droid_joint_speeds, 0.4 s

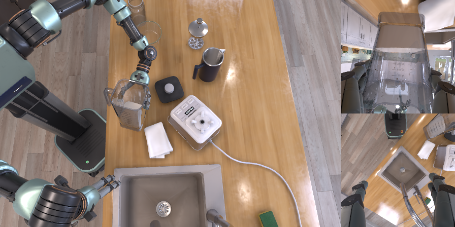R joints 105 -23 10 7 -114 -65, 624 19 730, 0 0 -100, 0 100 0, 126, tips 0 -75 146, 12 74 147, -12 74 147. L joints -41 74 95 -12 55 -37, 374 346 398, 42 -86 -27, 90 44 -1, 113, tips 0 68 146, 12 -61 147, -12 -64 149. Torso joints 936. Camera 750 188 1426, -20 22 -96, 74 68 0

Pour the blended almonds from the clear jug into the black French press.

[0.04, 0.00, -0.08, 0.02, 0.04, 0.00, 0.00, 0.000, 0.000, 0.000, 0.000, 0.000, 0.000, 0.000, 0.000, 0.000, 0.35, -0.11, -0.11, 0.35, -0.03, 0.21, 0.22, 0.000, 0.000, 0.000, 0.000, 0.000, 0.000, 0.000, 0.000, 0.000, 0.000]
